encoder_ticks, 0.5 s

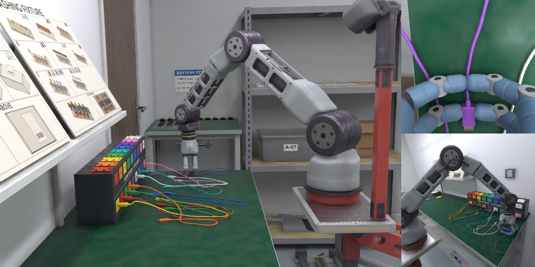R joints 43 47 90 -2 44 -136, 732 -429 -3, -2 -1 -100, -7 100 0, 0, tips 18 -8 130, 18 5 130, -18 13 129, -18 -14 129. Torso joints 403. Base. Camera 656 1373 476, 2 -99 -17, -100 -1 -2
2542,2581,3071,2030,2549,500,0,18,-8,130,18,5,130,-18,13,129,-18,-14,129,403,0,0,2048

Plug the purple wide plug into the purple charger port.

2532,2550,3080,2033,2570,507,0,18,10,116,18,-22,108,-18,-13,111,-18,12,111,403,0,0,2048
